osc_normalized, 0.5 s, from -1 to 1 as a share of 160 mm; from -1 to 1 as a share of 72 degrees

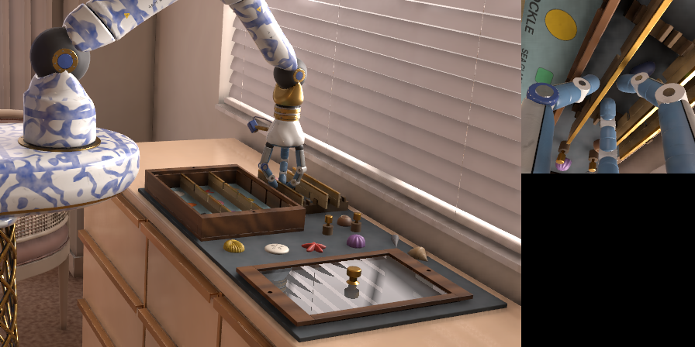R 568 0 63, 0 0 -100, 100 -1 0, 22, tips 0 -19 146, 17 10 146, -17 9 147. Base. Camera -344 -1636 614, 45 85 -27, 89 -44 7

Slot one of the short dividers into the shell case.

[0.000, 0.000, 0.000, 0.000, 0.000, 0.000, 0.88, 0.000, 0.051, -0.003, -0.041, -0.019, 0.003, 0.048, -0.027, -0.005, 0.000, 0.000, 0.000]
